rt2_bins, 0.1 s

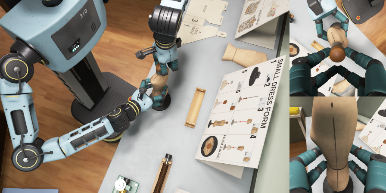R 419 45 151, 15 94 -30, 99 -15 0, 36, tips 18 -28 131, 19 24 131, -19 28 131, -19 -28 131. L 428 65 298, 0 1 -100, -81 58 0, 19, tips 20 17 129, 19 -18 131, -19 -5 125, -19 5 125. Base. Camera 625 -276 961, -26 29 -92, 82 57 -6

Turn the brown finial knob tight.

0 128 128 128 128 128 128 206 128 128 128 128 128 128 128 128 128 128 128 128 128 127 128 128 128 125 245 128 128 128 128 128 128 128 128 128 128 128 128 128 128 128
